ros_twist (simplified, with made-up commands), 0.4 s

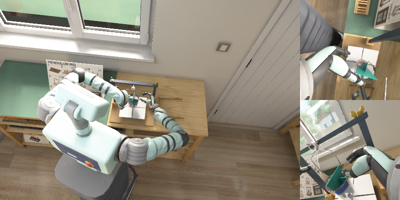R 503 -61 227, -1 97 -26, 99 4 10, 30, tips 13 18 104, 20 60 105, 5 61 105. L 414 22 237, 79 -10 -61, 58 -25 78, 81, tips 13 10 103, 20 -90 104, 6 -89 105. Base. Camera -264 -364 1486, 51 16 -84, 41 -91 7

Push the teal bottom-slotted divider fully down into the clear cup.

right_twist: {linear: {x: 0.001, y: 0.000, z: 0.000}, angular: {x: 0.00, y: 0.00, z: 0.00}}
right_gripper: {position: 0.029}
right_thumb: {thumb_x: 0.000, thumb_y: 0.000, thumb_z: 0.000}
right_index: {index_x: 0.000, index_y: 0.000, index_z: 0.000}
right_middle: {middle_x: 0.000, middle_y: 0.000, middle_z: 0.000}
left_twist: {linear: {x: 0.011, y: 0.018, z: -0.016}, angular: {x: 0.33, y: -0.25, z: -0.59}}
left_gripper: {position: 0.081}
left_thumb: {thumb_x: 0.000, thumb_y: 0.000, thumb_z: 0.000}
left_index: {index_x: 0.000, index_y: 0.000, index_z: 0.000}
left_middle: {middle_x: 0.000, middle_y: 0.000, middle_z: 0.000}
cmd_vel: {linear: {x: 0.000, y: 0.000}, angular: {z: 0.000}}
